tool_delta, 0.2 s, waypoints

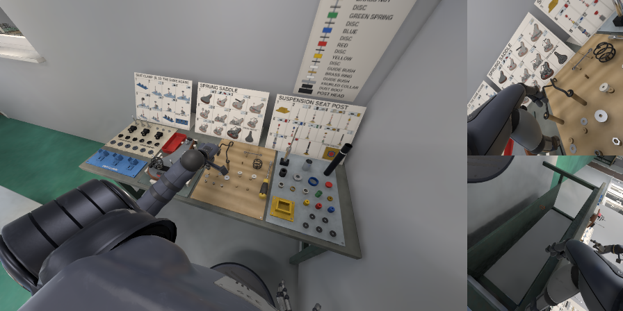R 233 745 -11, 52 30 80, -86 22 47, 96, tips 15 -12 123, 21 106 124, 4 106 125, -13 107 122, -28 104 102. L -95 548 453, -10 96 26, -37 21 -91, 64, tips 15 -7 124, 24 -86 125, 7 -86 125, -10 -40 66, -21 -39 59. Head 32 49. Camera 1447, 0 75 66, 100 0 0

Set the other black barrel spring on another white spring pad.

R500500500t500500500r500500500 L548474508501501502501t500500500i500500500m500500500r500500500l501500499
